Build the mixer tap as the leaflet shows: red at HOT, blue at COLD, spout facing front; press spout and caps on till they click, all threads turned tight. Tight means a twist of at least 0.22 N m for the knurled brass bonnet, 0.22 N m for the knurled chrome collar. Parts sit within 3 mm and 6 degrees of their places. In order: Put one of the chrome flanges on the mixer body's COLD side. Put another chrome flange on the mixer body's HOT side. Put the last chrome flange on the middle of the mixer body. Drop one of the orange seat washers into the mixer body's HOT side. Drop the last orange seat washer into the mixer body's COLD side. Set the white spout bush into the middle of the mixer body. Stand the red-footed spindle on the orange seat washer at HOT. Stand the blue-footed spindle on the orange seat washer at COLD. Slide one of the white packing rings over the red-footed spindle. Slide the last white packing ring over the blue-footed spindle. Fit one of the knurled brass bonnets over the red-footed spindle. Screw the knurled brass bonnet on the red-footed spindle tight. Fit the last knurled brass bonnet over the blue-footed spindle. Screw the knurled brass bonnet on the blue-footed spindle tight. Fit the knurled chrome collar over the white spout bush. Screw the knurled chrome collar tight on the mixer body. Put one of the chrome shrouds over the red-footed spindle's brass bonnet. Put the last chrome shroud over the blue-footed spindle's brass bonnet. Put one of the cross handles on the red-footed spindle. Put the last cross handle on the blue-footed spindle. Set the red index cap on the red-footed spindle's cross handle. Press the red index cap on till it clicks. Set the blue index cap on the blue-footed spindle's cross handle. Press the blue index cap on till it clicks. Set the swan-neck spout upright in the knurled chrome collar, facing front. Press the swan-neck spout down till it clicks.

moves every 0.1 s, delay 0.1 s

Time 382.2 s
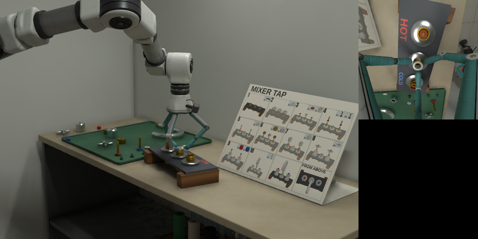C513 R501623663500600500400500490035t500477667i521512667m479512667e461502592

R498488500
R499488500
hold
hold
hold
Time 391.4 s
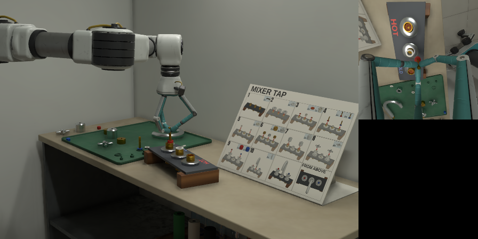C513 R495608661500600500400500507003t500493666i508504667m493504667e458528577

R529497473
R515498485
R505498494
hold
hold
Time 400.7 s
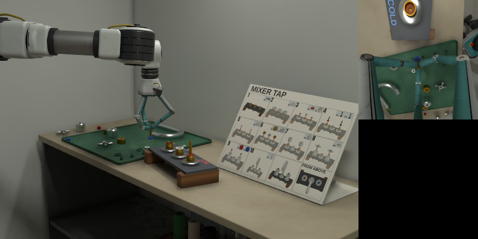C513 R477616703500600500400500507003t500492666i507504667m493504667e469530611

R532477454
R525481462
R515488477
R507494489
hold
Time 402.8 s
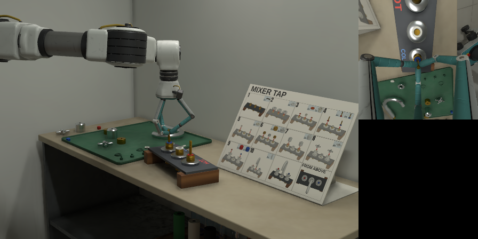C513 R492615680500600500400500507003t500492666i507504667m493504667e465528592

Rt500502499i496498498m504498498
Rt500501500i499500500m500500501
Rt500499500i501500500m499500500
Rt500498500i502501500m499501500
Rt500498500i502501500m498501500
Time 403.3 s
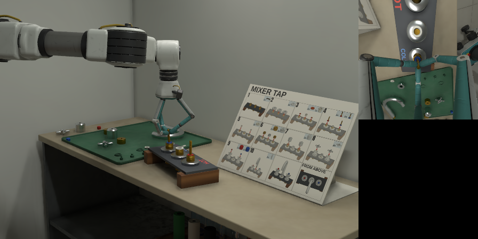C513 R492615680500600500400500507006t500491667i508505667m492504668e465528592

R499499499t500497500i502501500m498502500
Rt500492500i507504500m493504500
Rt500487501i511506500m488507500
Rt500483501i514508500m485509500
Rt500483516i515509514m485509514
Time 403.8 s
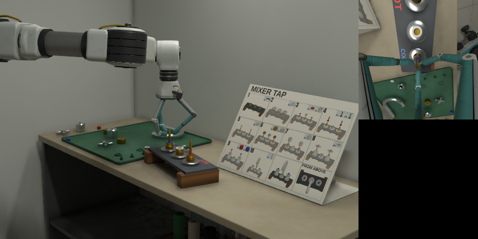C513 R492615680500600500400500507024t500481667i516509667m484509668e465528592

Rt500483530i515509529m485509529
Ri514508528m487508528
Rm492504515
Rt500495504
Ri501500501
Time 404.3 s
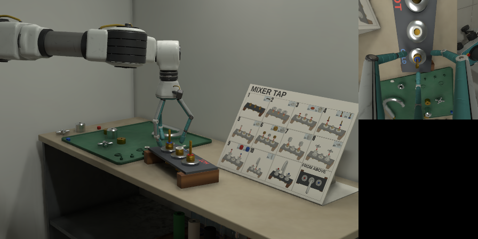C513 R492615680500600500400500507077t500458697i540523699m460523699e465528592

hold
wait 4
R499491500
R499479501
R501465508
R505455521501501499500
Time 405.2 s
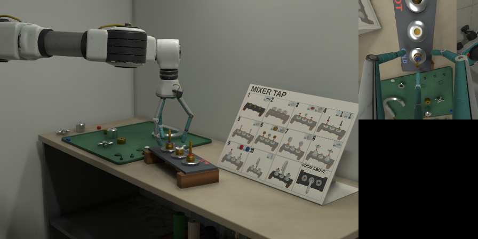C513 R492613680500600500400500507080t500453699i540523699m460523699e465528592

R511459536502501498500
R515475550504502497500e510498540
R518497556505503495500
R519515559507503494500
R519527559508504494500
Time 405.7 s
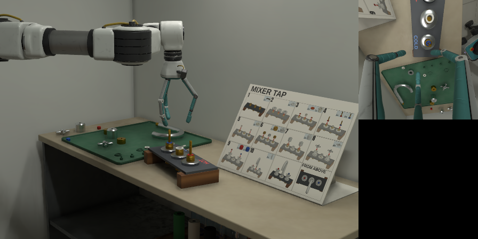C513 R497600695503600504400502509080t500453699i540523699m460523699e468527604

R519531560508504494500e504503544
R519532560508504494500
R519531560508503493500
R518528555507502494500
R515526547
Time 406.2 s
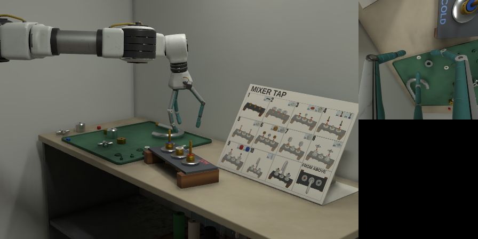C513 R505612718510599512401508515080t500454699i540523699m460523699e470530624

R511518534503501498500
R505510519
hold
hold
hold
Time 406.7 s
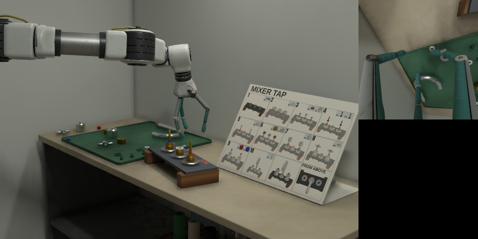C513 R511621735514598517402511517080t500454699i540523699m460523699e468533637

hold
R499507499
R500514498
R500517499
R499514501
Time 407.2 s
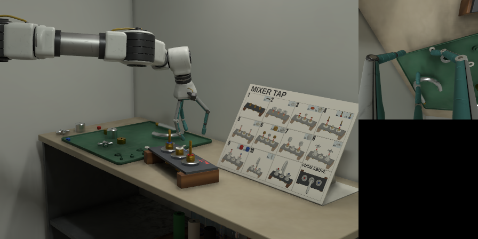C513 R511623735514598517402511517080t500454699i540523699m460523699e468534637

R497511501
R496508502
R496507503
R497506506
R497504512
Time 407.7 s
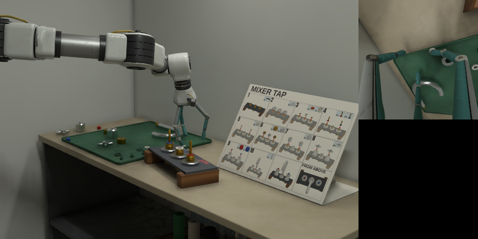C513 R511629736514597517402511517080t500454699i540523699m460523699e468536639

R498502517
R498502522i498502501
R499500522
R498491515e495498517
R498485508e497494508
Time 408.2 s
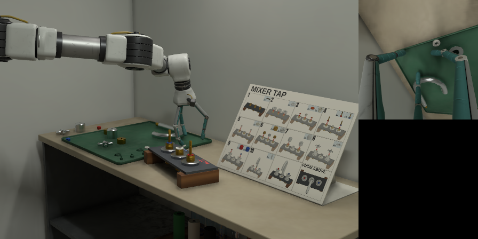C513 R511630743514598517402511517080t500454699i540524700m460523699e466537647

R499485502
hold
hold
hold
hold
R498498499
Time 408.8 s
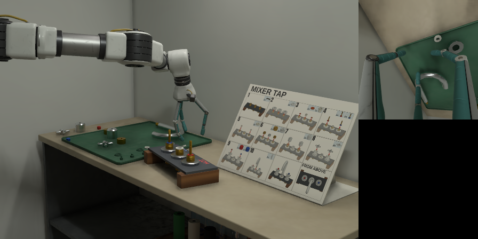C513 R511626745514597517402511517080t500454699i540524700m460523699e466535648

hold
R498498498
hold
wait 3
R495498496498496500500t500506496i495497496m505498496
R492498492495492502500t500511481i490494481m510495481
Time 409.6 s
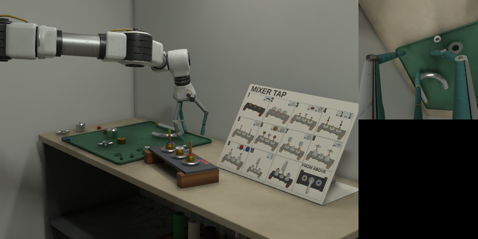C513 R511626745514597517402511517080t500454699i540524700m460523699e466535648

R490498489492488503500t500512474i490494475m511494474
R489498488491485505500t500512475i491494474m510494475
R489498488490483505500t500511487i492495486m508495487
R489498488490482506500t500511495i492495494m508495495
R489500489491484505500t500505497i495497497m505497497
